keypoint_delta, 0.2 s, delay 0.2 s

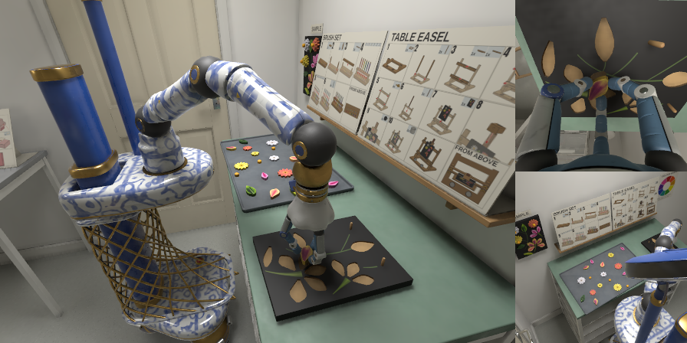R 88 419 384, 1 100 0, 96 -1 -28, 26, tips 0 -23 147, 18 10 147, -17 10 147. Base. Camera 470, -3 49 87, 100 6 0

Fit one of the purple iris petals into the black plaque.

R499502500515499496486499502t500504499i499498499m502497499
